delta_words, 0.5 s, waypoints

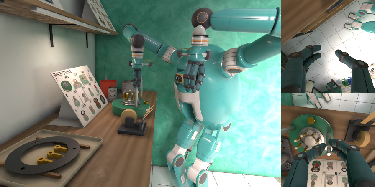R -15 195 980, 0 100 1, 3 1 -100, 6, tips 0 -13 144, 12 9 146, -12 11 146. L 203 129 644, -1 100 -1, 67 1 74, 35, tips 0 27 145, 12 -25 146, -12 -25 147. Base. Camera 386, 1 24 97, 100 -4 0

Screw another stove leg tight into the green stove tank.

R near 1 cw 59 close 6t500522489i500485493m500483493 L right 0 open 1t500500500i500501500m500500500 B500500500
